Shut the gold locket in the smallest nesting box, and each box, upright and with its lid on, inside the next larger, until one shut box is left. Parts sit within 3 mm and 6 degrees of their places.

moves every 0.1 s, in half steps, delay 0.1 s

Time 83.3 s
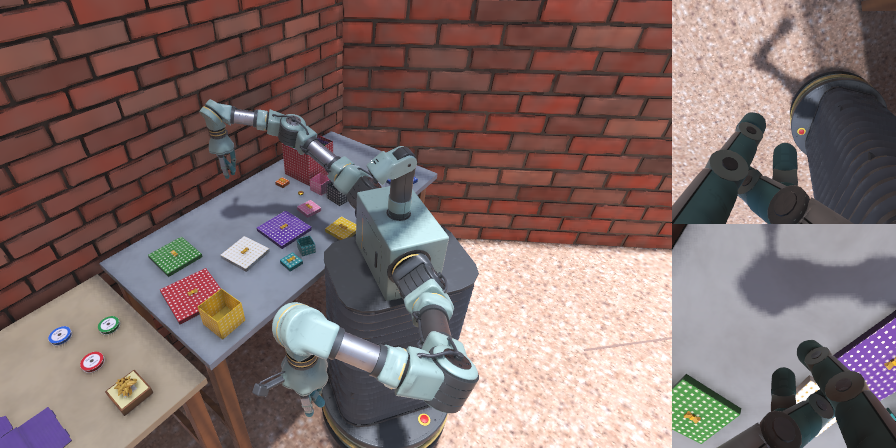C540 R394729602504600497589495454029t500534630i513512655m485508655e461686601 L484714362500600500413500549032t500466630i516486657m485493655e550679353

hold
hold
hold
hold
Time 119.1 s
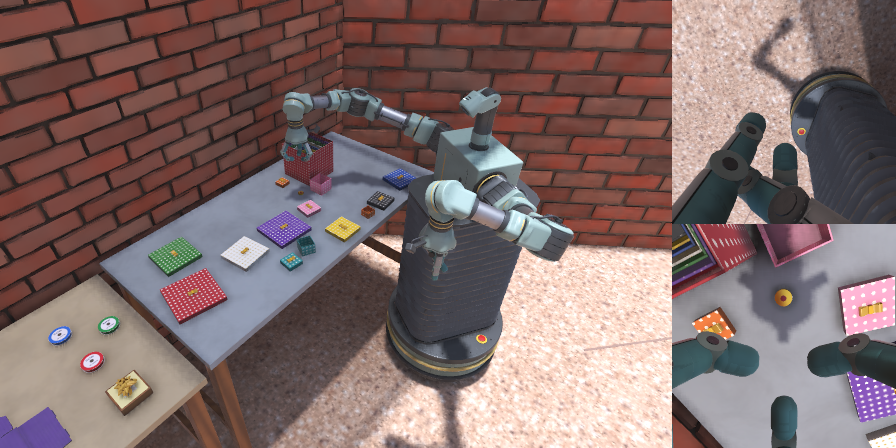C540 R461736632500600500492500400035t500474632i522512632m478513632e523688664 L565713455500600500413500549032t500466630i516486657m485493655e630679446

R501572501
R501574501
R503574500
R503572500
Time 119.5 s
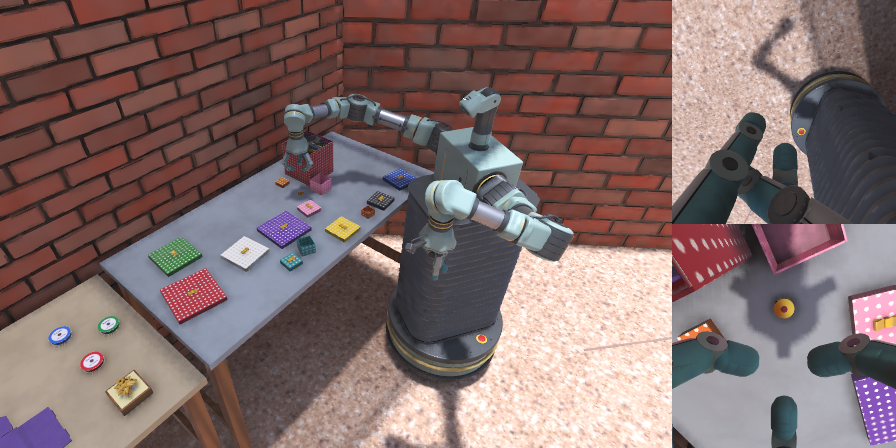C540 R461749632500600500492500400035t500474632i522512632m478513632e522695667 L565713456500600500413500549032t500466630i516486657m485493655e630679446

R503572503
R503572503
R503570503
R503570500
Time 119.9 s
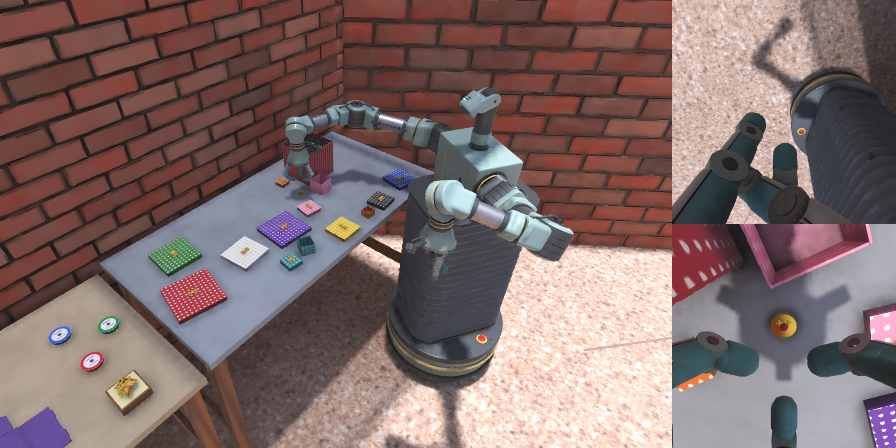C540 R461761632500600500492500400035t500474632i522512632m478513632e521703669 L565713456500600500413500549032t500466630i516486657m485493655e630679446

R503570500
R503568500
R501564501
R501550501
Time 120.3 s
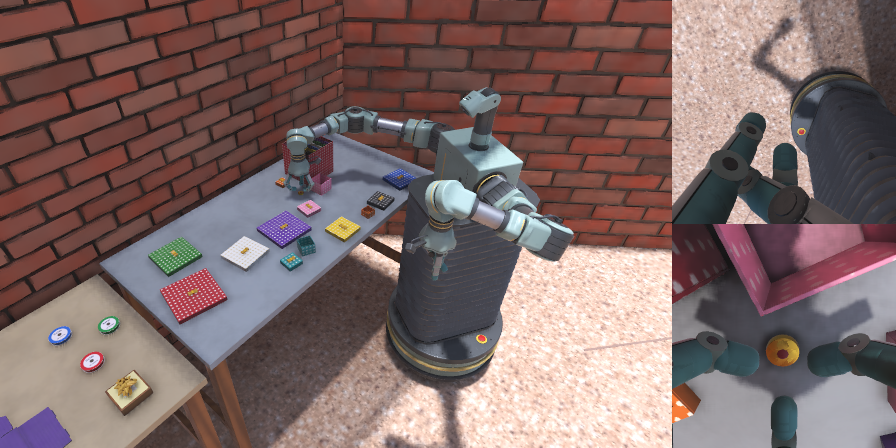C540 R461774632500600500492500400035t500474632i522512632m478513632e521710669 L565713456500600500413500549032t500466630i516486657m485493655e630679446

R501536501
hold
hold
hold
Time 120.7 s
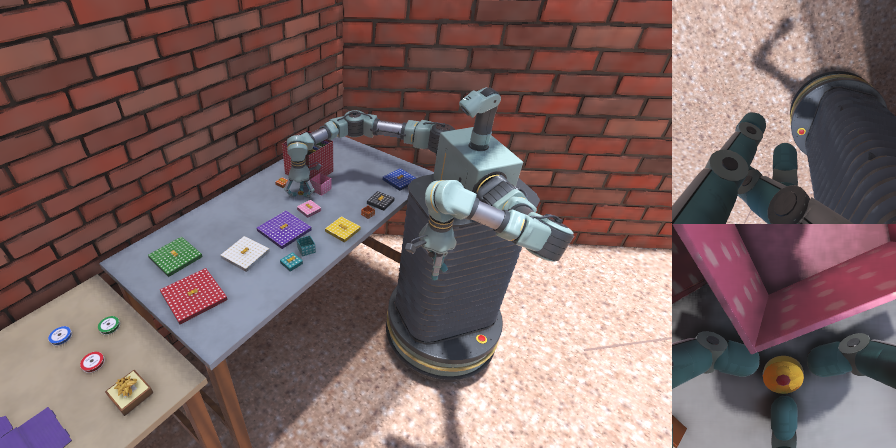C540 R461780632500600500492500400035t500474632i522512632m478513632e521714669 L565713456500600500413500549032t500466630i516486657m485493655e630679446

Ri501501500
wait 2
R503500503t500505500i496498500m504498500
hold
R504502501m504498500
R503502500t500503500i496498500m504498500
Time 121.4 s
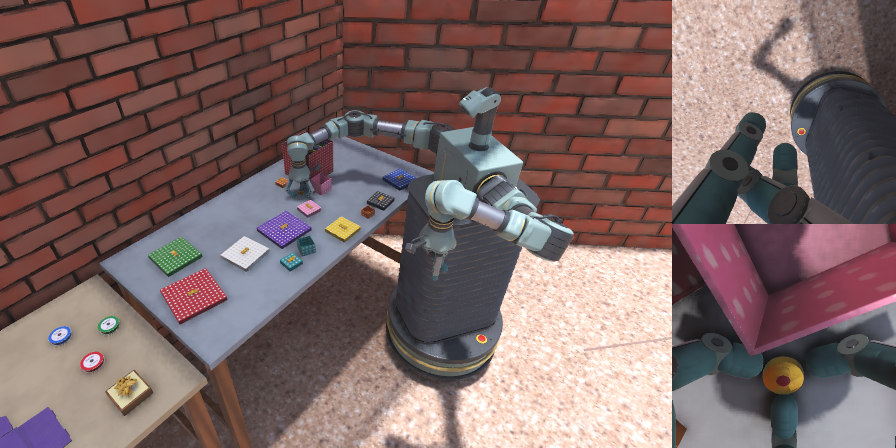C540 R461780632500600500492500400029t500478632i520512632m480512632e521714669 L565713455500600500413500549032t500466630i516486657m485493655e630679446

Rt500503500i496498500m504498500
Ri496498501m504498501
Rt500498500i500500501m499500500
Rt500500499i498499498m502499498
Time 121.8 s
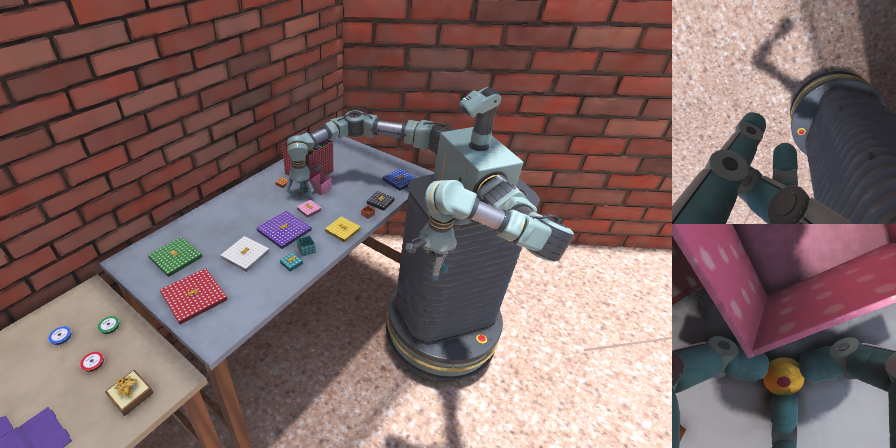C540 R461780632500600500492500400022t500480632i517510632m484510632e521714669 L565713455500600500413500549032t500466630i516486657m485493655e630679446

R501502501t500503498i495497497m505497497
Ri496498497
Ri496498498
Rt500503499i496498498
hold
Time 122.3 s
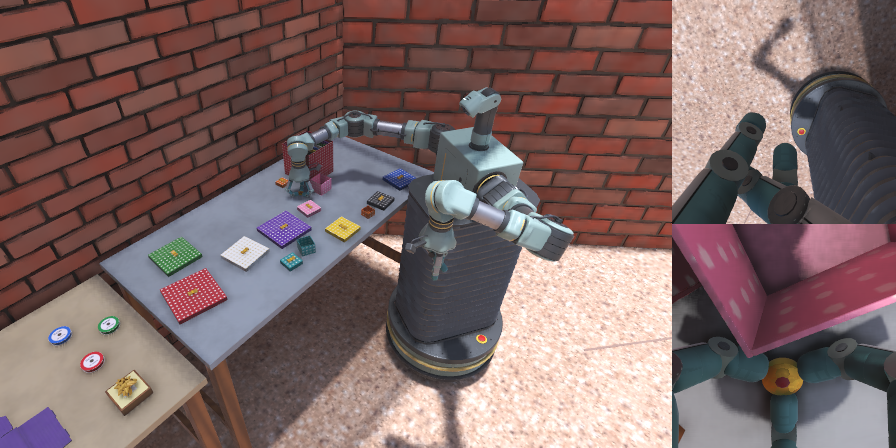C540 R461780632500600500492500400021t500480632i516509631m484509631e521715669 L565713455500600500413500549032t500466630i516486657m485493655e630679446

hold
R501484501
R503466503
R501432501
R503400503
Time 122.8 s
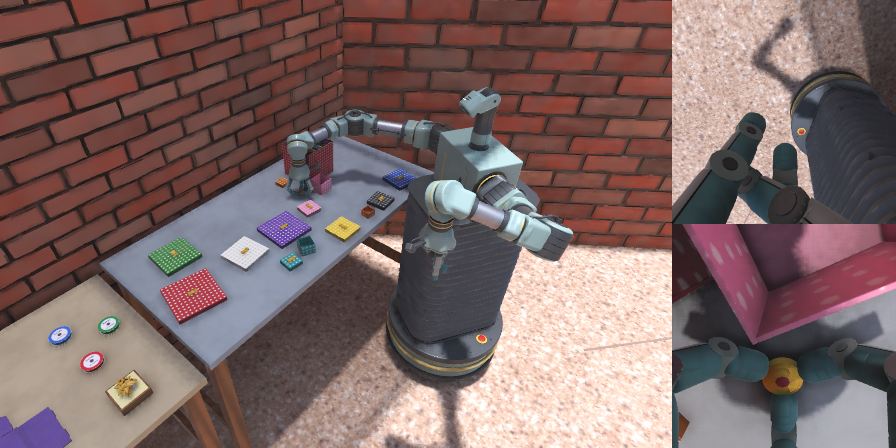C540 R461777632500600500492500400021t500481632i516509631m484509632e521713669 L565713456500600500413500549032t500466630i516486657m485493655e630679446

R506368500
R513352495500496500500
R538356483500482500500
R568374468500466500500
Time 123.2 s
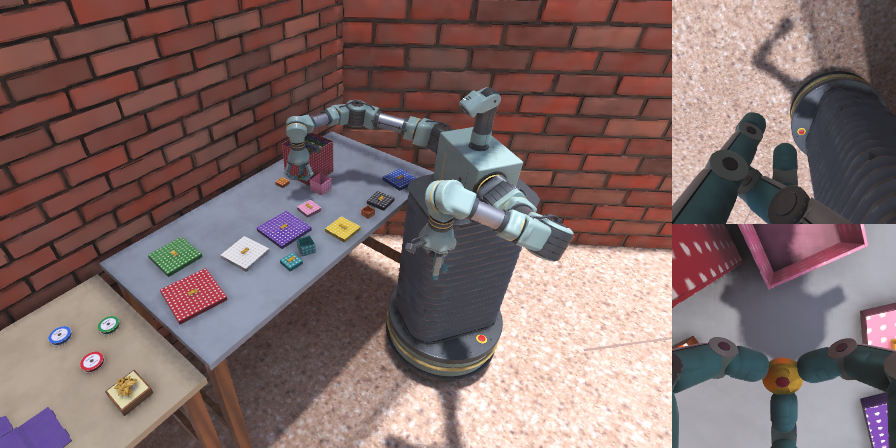C540 R462756632500600500494500400021t500481632i516509631m484509632e521703669 L565713456500600500413500549032t500466630i516486657m485493655e630679446

R602412450500448500500
R625448439500436500500
R641478432501428499500
R645492430500424497500
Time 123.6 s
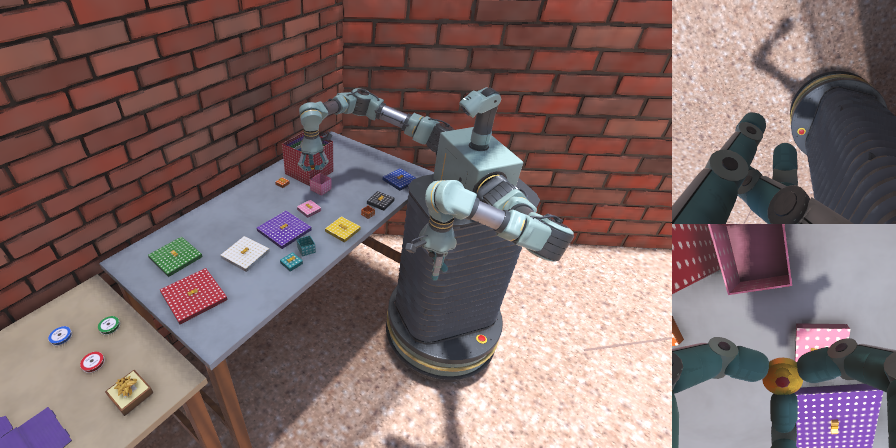C540 R478741623499600500524500403021t500481632i516509631m484509632e526692674 L565713455500600500413500549032t500466630i516486657m485493655e630679446

R646498426500424497500
R646500426499424499500
R646498426499424499500
R645502427499424499500
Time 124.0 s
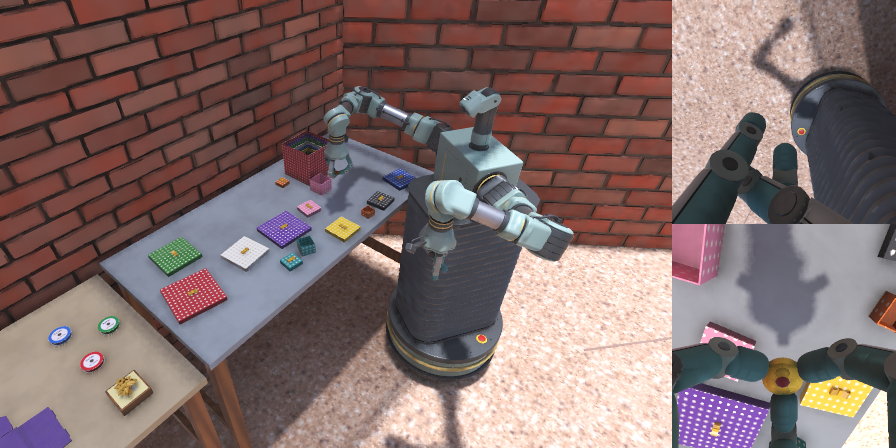C540 R503741610499600500564501423021t500481632i516509631m484509632e527691676 L565713455500600500413500549032t500466630i516486657m485493655e630679446

R639522430500426497500
R629548435500432497500
R602582450500448497500i497497498m504497497
R567608467499466499500
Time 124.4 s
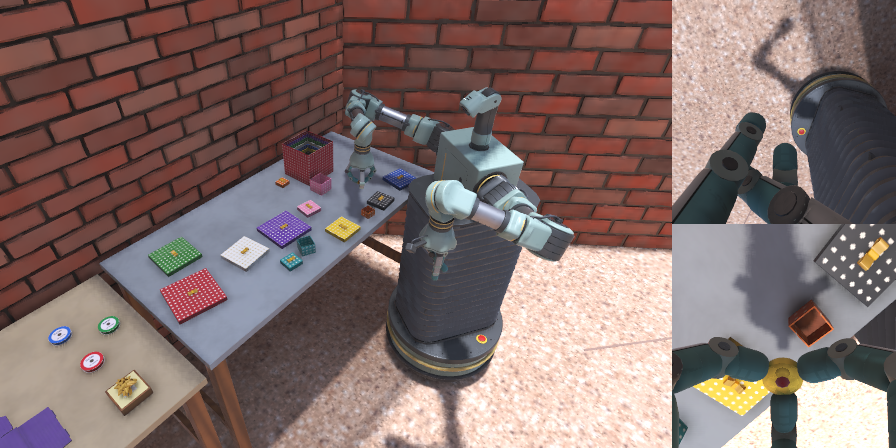C540 R526746599499600501590501456021t500481632i516509631m484509632e524691669 L565713455500600500413500549032t500466630i516486657m485493655e630679446

R536612485499482499500
R515600495
R507574501
R503550503
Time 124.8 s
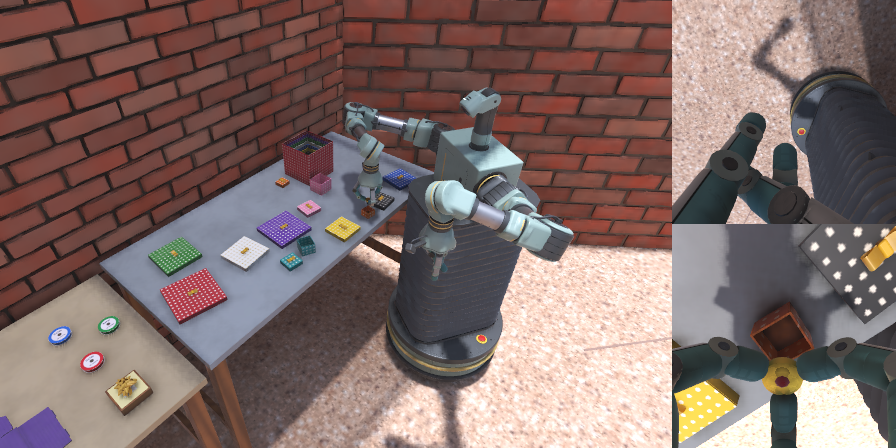C540 R532764595500600501594500466021t500480632i516508631m485509631e519702664 L565713455500600500413500549032t500466630i516486657m485493655e630679446

R503528503
hold
R501502501
hold
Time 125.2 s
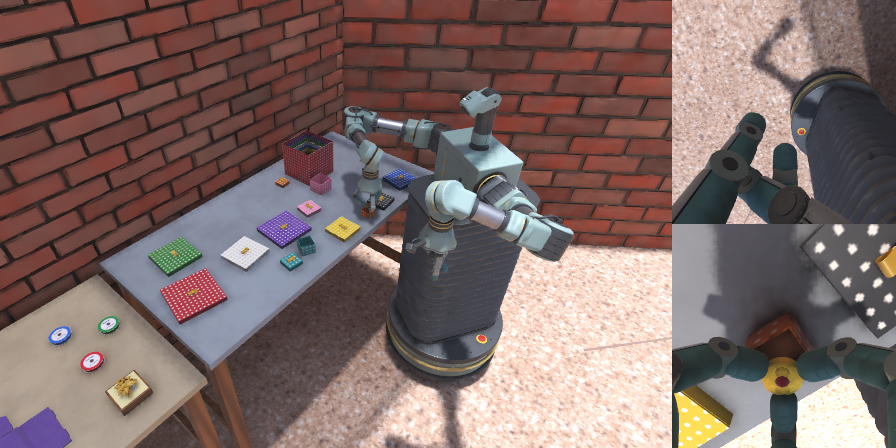C540 R532769595500600500594500466021t500480632i516508631m485509631e519707664 L565713455500600500413500549032t500466630i516486657m485493655e630679446

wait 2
R501504501499500501500
R500512503
R500516503500500503500
R500514503
hold
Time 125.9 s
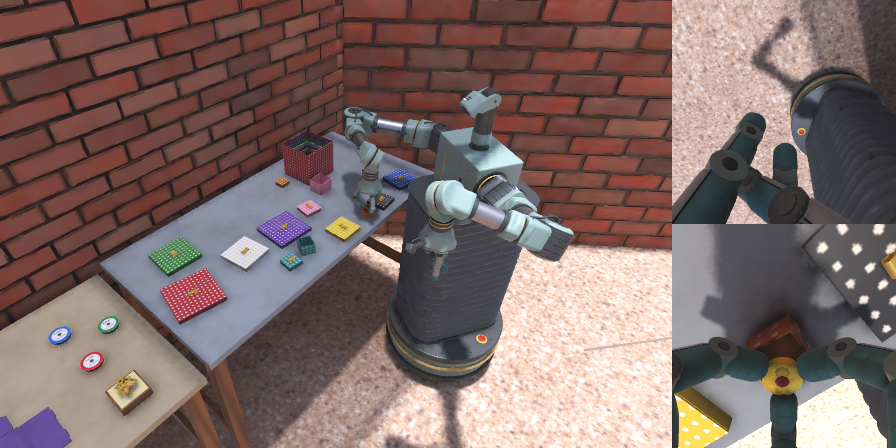C540 R532771595499600500594501466021t500480632i516508631m485509631e519708664 L565713455500600500413500549032t500466630i516486657m485493655e630679446

R501502501
hold
Rm503497498
hold
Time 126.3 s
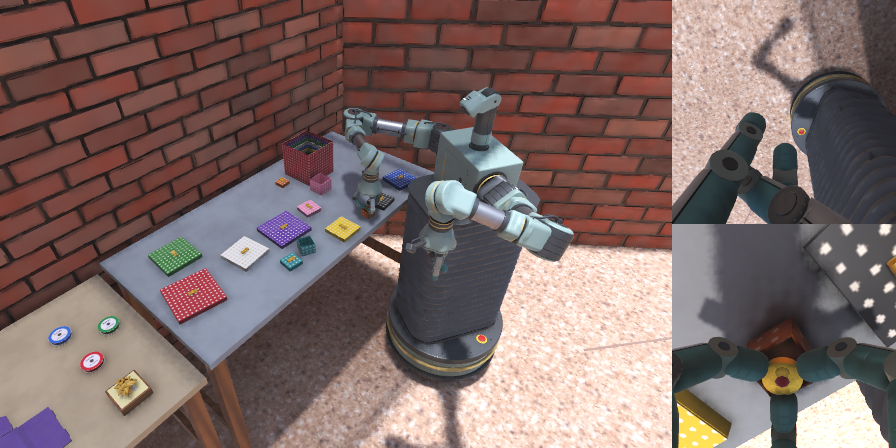C540 R532772595498600500594502466021t500480632i516508631m485509631e519709664 L565713455500600500413500549032t500466630i516486657m485493655e630679446

hold
Rt500502499i498499499m502498499
R501496501t500500499i499500500m501500500
Rt500498500i501501500m499501500
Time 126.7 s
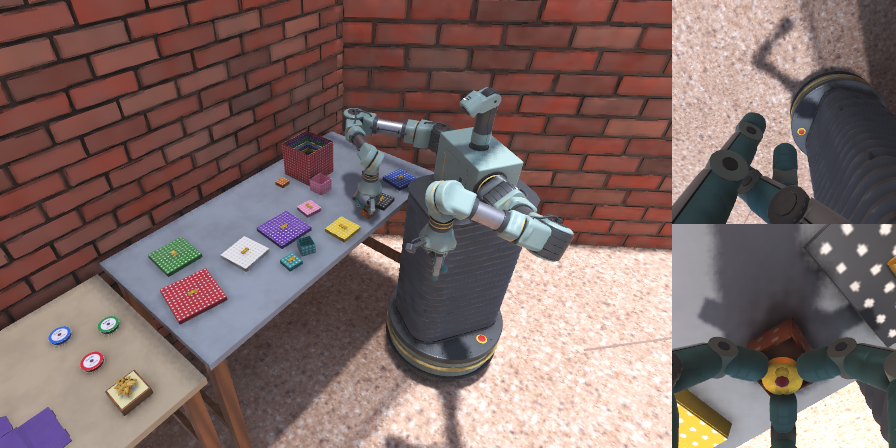C540 R532772595498600500594502466021t500480632i516509632m484509632e519709664 L565713455500600500413500549032t500466630i516486657m485493655e630679446

R501492501t500497500i503501500m498502500
R501484501t500496500i504502500m497502500
R501472501t500496500i505503500m495503500
R503460503t500497500m495503500
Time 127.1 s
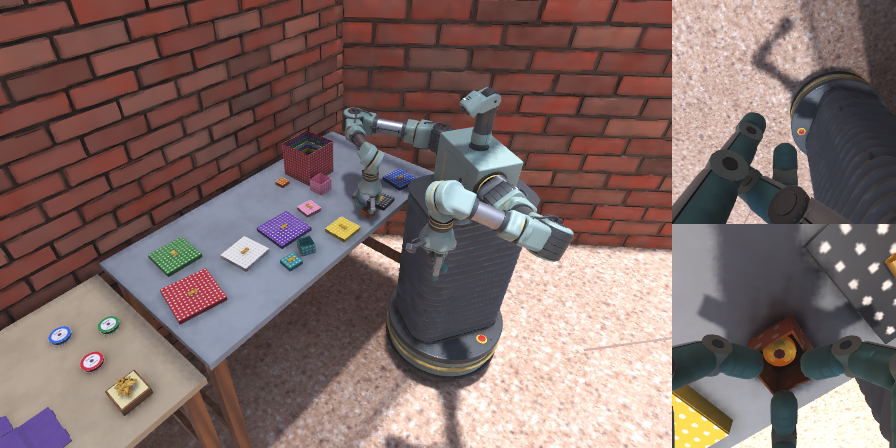C540 R532771595498600500594502466028t500476632i519510632m482511632e519708664 L565713455500600500413500549032t500466630i516486657m485493655e630679446

R502452504i503502501
R502456504m498501501
R500466503t500499501
hold
